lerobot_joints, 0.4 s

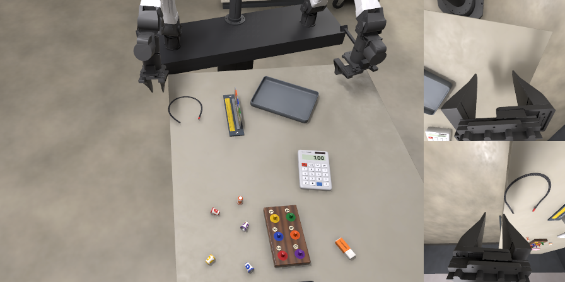R joints -23 -1 122 36 85 -5, 351 -411 90, 40 -7 -91, 28 96 5, 36. L joints 0 29 91 62 92 4, 399 301 60, -3 3 -100, -6 100 3, 75. Camera 1377 -497 1075, -60 17 -78, 26 96 0
{"right_j1.pos": -23.0, "right_j2.pos": -1.4, "right_j3.pos": 121.9, "right_j4.pos": 36.1, "right_j5.pos": 84.8, "right_j6.pos": -5.0, "right_grip.pos": 48, "left_j1.pos": 0.2, "left_j2.pos": 28.9, "left_j3.pos": 90.5, "left_j4.pos": 62.3, "left_j5.pos": 91.7, "left_j6.pos": 3.9, "left_grip.pos": 100}

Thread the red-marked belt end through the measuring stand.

{"right_j1.pos": -5.1, "right_j2.pos": -1.3, "right_j3.pos": 124.3, "right_j4.pos": 26.1, "right_j5.pos": 96.3, "right_j6.pos": 15.1, "right_grip.pos": 29, "left_j1.pos": 0.2, "left_j2.pos": 28.9, "left_j3.pos": 90.5, "left_j4.pos": 62.3, "left_j5.pos": 91.7, "left_j6.pos": 3.9, "left_grip.pos": 100}
